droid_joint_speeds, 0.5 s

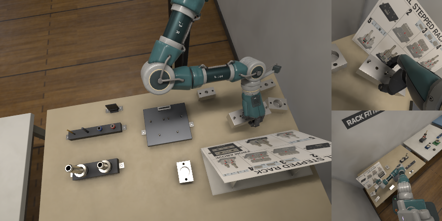R joints -13 56 -21 123 6 -81 89, 373 -324 98, -1 0 -100, 71 -70 -1, 50, tips 16 12 125, 23 77 125, 6 77 125, -10 42 56, -22 41 51. Torso joints 893. Base. Camera 229 -715 869, -21 31 -93, 89 45 -5

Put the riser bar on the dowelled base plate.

[-0.02, 0.17, 0.11, -0.02, 0.18, 0.13, -0.05, 0.63, 0.000, 0.000, 0.000, 0.000, 0.000, 0.000, 0.000, 0.000, 0.000, 0.000, 0.000, 0.000, 0.000, 0.000, 0.000, 0.000, 0.000, 0.000, 0.000]
